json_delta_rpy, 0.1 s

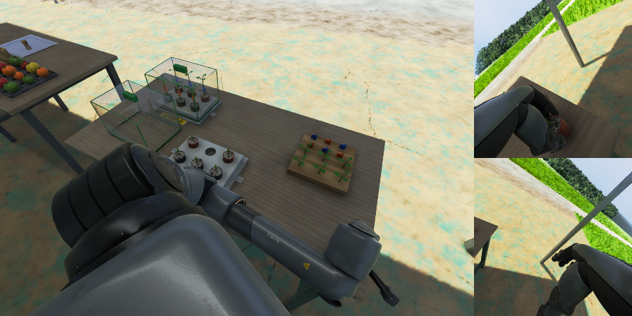R 514 -304 1319, 0 0 -100, 100 0 0, 96, tips 17 -13 122, 29 106 123, 6 107 125, -18 107 121. L 435 13 864, 0 0 -100, -100 0 0, 33, tips 17 -19 124, 25 -69 125, 6 -69 125, -13 -40 66. Base. Head 52 50. Camera 98 60 1446, 40 50 -77, 78 -62 0

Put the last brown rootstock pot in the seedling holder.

{"left": {"position": {"x": 0.1, "y": -0.1, "z": 1.9}, "grip": 0.18, "index": {"index_x": 0.0, "index_y": 1.2, "index_z": 0.2}}}
